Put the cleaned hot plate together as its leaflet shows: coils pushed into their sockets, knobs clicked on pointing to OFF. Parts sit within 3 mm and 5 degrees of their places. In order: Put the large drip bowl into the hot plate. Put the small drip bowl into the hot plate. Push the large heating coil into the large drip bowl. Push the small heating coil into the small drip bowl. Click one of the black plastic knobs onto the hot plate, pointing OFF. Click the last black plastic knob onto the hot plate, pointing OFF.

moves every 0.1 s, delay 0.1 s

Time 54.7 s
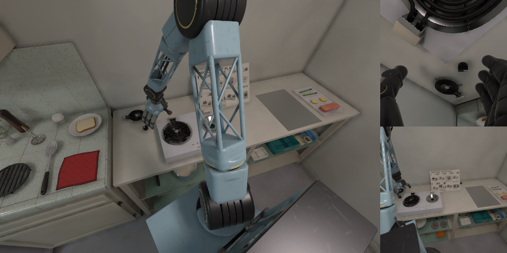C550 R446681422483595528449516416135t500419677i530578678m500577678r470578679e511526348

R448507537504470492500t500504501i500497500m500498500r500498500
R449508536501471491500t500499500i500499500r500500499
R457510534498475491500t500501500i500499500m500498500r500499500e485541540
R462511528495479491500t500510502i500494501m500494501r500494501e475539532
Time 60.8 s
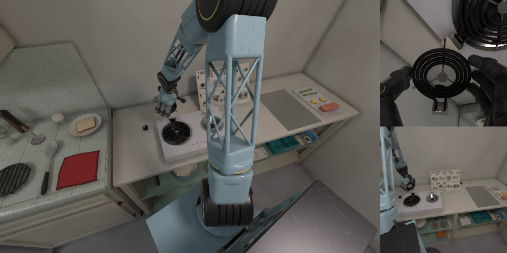C550 R471669428487594531452521415109t500431676i530552678m500563678r470561678e524520339

R559502480496519502500
R558504479494519501500
R559507481491520501500
R558510481489520500500
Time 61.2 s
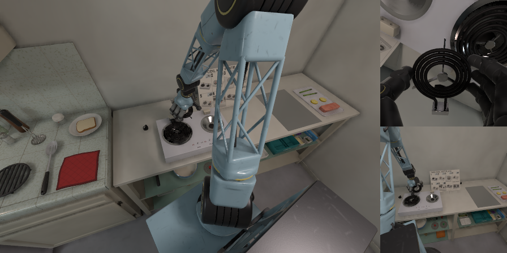C550 R496670419492595529429515432109t500431676i530552678m500563678r470561678e530516330

R557514481487520499500
R555517482486519499500
R548522485487517499500
R539525488489513499500
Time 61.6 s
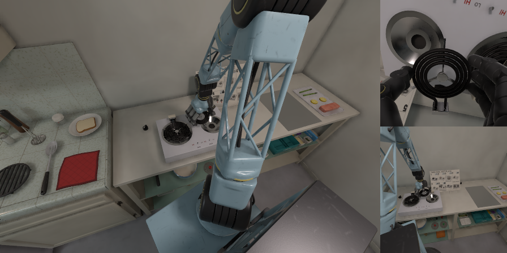C550 R520676411498599514412505454109t500431676i530552678m500563678r470561678e537517331

R525525493492509499500
R514521497496505500500
R505512498
R501504499
